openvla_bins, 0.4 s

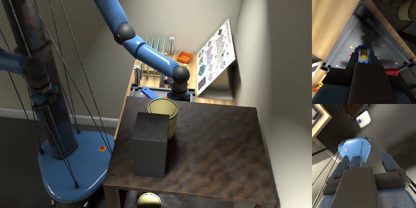R -422 43 1183, 10 78 62, -55 56 -62, 94. L 98 42 1340, -2 73 69, -91 27 -31, 31. Base. Camera 1043, 2 -73 -69

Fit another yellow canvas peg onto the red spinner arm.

128 128 128 128 128 128 255 129 107 115 128 128 128 85 128 128 128
